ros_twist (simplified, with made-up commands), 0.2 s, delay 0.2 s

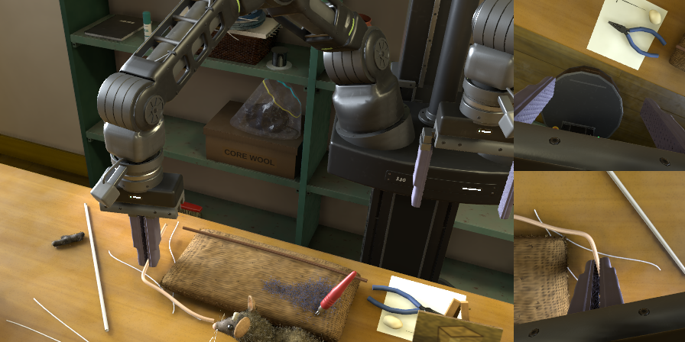R 555 -467 927, 0 1 -100, 5 -100 -1, 5. L 463 -23 1041, 0 0 -100, 0 -100 0, 110. Camera 1168 -187 1526, -82 -15 -56, -20 98 3

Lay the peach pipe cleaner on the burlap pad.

right_twist: {linear: {x: -0.007, y: 0.137, z: 0.178}, angular: {x: -0.02, y: -0.04, z: 0.00}}
right_gripper: {position: 0.000}
left_twist: {linear: {x: -0.002, y: 0.001, z: 0.001}, angular: {x: 0.00, y: 0.00, z: 0.00}}
left_gripper: {position: 0.110}
